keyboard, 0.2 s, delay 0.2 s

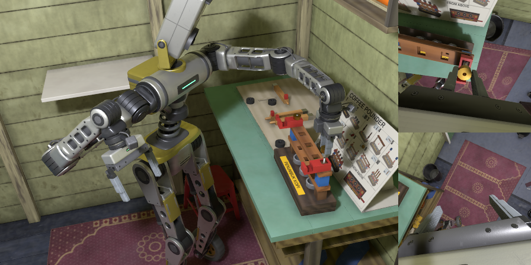R -206 740 854, 33 91 -26, -62 0 -78, 110. L 365 888 1161, 0 100 1, 13 1 -99, 30. Base. Camera 1162, -4 57 82, 100 7 0

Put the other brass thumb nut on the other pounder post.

L> f5 x30
